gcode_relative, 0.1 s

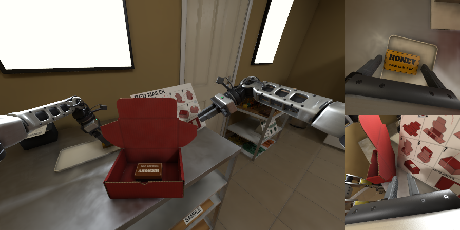R 555 -133 1046, -2 82 -58, 100 1 -1, 25. L 630 330 898, 19 -32 -93, -85 -52 0, 105. Base. Camera 132 -3 1258, 90 -2 -43, -3 -100 0

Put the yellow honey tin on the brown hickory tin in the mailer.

T2 G91 G1 X-0.1 Y0.5 Z-1.9
